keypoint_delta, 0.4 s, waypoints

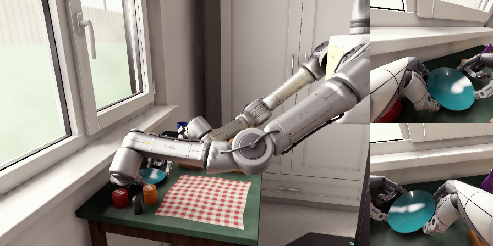R -130 474 947, -37 79 -49, -78 3 63, 45, tips 12 9 134, 16 93 135, 7 47 79, -11 44 70. L -194 475 859, 35 79 51, 85 -3 -53, 46, tips 12 -8 134, 16 -92 135, 7 -47 77, -11 -43 69. Base. Camera 1242, -1 29 96, 100 5 0

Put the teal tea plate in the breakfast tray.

R502494500496500503504500497t500503500i501497500m500500495r500501496 L503493503493502501503502495t500496500i501503500m500500497r500499497 B500500500
